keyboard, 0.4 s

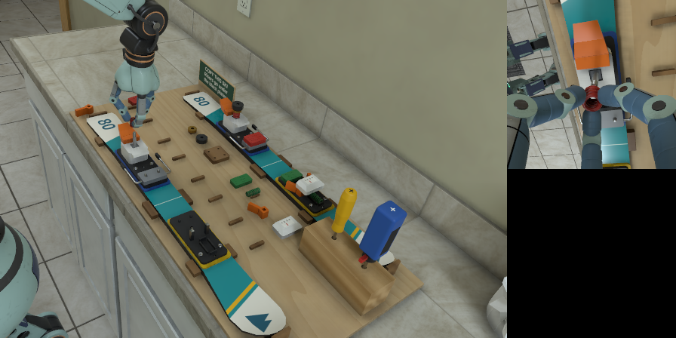R -197 604 905, -11 99 4, 99 11 -7, 13, tips 0 -14 146, 13 8 146, -13 8 146. Base. Camera 750, 8 62 78, 99 -13 0

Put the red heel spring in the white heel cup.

> f5 k1 l1 x13
